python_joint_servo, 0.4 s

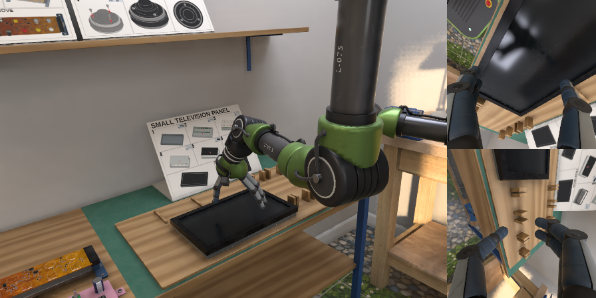R joints -33 -12 108 -2 -91 19, 440 -27 121, 69 18 -70, 68 17 71, 44, tips 0 -31 146, 12 30 147, -12 30 147. L joints 2 -5 99 -22 -64 -126, 493 246 91, 7 -16 -98, 68 73 -7, 126, tips 0 75 146, 12 -74 147, -12 -74 147. Torso joints 766. Base. Camera -316 576 556, 89 -32 -33, -36 -93 -6
right.servo_j([-0.581, -0.210, 1.879, -0.028, -1.581, 0.332])
right.gripper.move(0.044)
right.move_thumb(0.000, -0.031, 0.146)
right.move_index(0.012, 0.030, 0.147)
right.move_middle(-0.012, 0.030, 0.147)
left.servo_j([0.027, -0.090, 1.730, -0.380, -1.111, -2.206])
left.gripper.move(0.126)
left.move_thumb(0.000, 0.075, 0.146)
left.move_index(0.012, -0.074, 0.147)
left.move_middle(-0.012, -0.074, 0.147)
torso.move(0.766)
base.move(0.000, 0.000, 0.000)

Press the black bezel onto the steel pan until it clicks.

right.move_index(0.012, 0.029, 0.147)
left.servo_j([0.029, -0.062, 1.687, -0.279, -0.996, -2.574])
left.move_thumb(0.000, 0.075, 0.145)
left.move_index(0.012, -0.074, 0.146)
left.move_middle(-0.012, -0.073, 0.147)
